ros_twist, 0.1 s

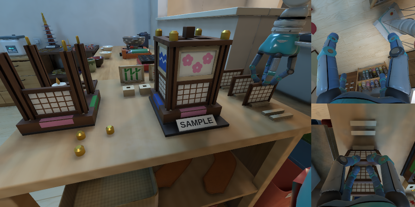R 232 -568 82, 0 0 -100, 95 31 0, 23, tips 0 -18 124, 19 0 123, 0 19 124, -20 0 123. L 337 381 333, 0 0 -100, 0 -100 0, 126, tips 0 73 123, 73 0 123, 0 -73 123, -73 0 123. Base. Head -41 30. Camera 146 -59 229, 66 -57 -50, -65 -76 0

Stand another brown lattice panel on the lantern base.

right_twist: {linear: {x: 0.000, y: -0.001, z: -0.010}, angular: {x: 0.00, y: 0.00, z: 0.00}}
right_gripper: {position: 0.014}
right_thumb: {thumb_x: 0.000, thumb_y: 0.034, thumb_z: 0.001}
right_index: {index_x: -0.022, index_y: 0.000, index_z: 0.001}
right_middle: {middle_x: 0.000, middle_y: -0.021, middle_z: 0.001}
right_ring: {ring_x: 0.031, ring_y: 0.000, ring_z: 0.001}
left_twist: {linear: {x: 0.000, y: 0.000, z: 0.000}, angular: {x: 0.00, y: 0.00, z: 0.00}}
left_gripper: {position: 0.126}
left_thumb: {thumb_x: 0.000, thumb_y: 0.000, thumb_z: 0.000}
left_index: {index_x: 0.000, index_y: 0.000, index_z: 0.000}
left_middle: {middle_x: 0.000, middle_y: 0.000, middle_z: 0.000}
left_ring: {ring_x: 0.000, ring_y: 0.000, ring_z: 0.000}
cmd_vel: {linear: {x: 0.000, y: 0.000}, angular: {z: 0.00}}
head: {pan: 0.00, tilt: 0.00}
